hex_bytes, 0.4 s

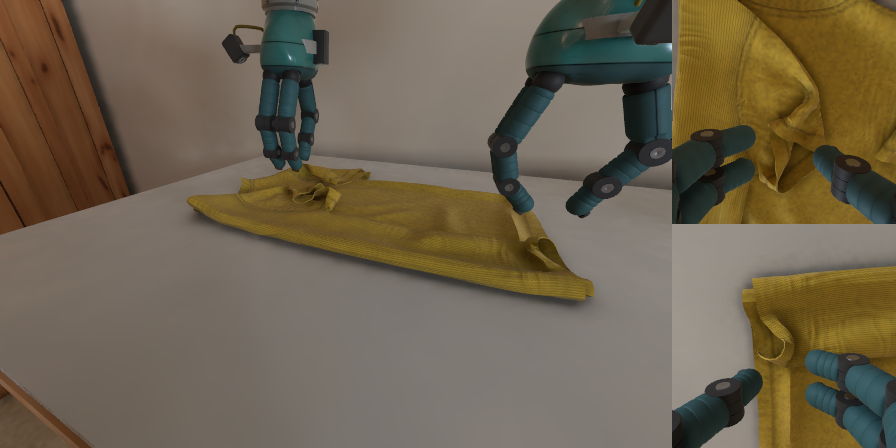R 187 80 223, 0 100 -1, -93 0 36, 26, tips 0 -22 146, 12 21 146, -12 21 146. L -53 71 362, -3 100 1, 29 -1 96, 36, tips 0 27 146, 12 -26 147, -12 -26 147. Base. Head 24 26. Camera 947, 0 44 90, 100 0 0

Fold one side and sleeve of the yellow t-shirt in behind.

82985087A8048008D0CB38008008008008008008008008008097F18DD80E7AE7F9B70800800800800800800800800800800800800800800
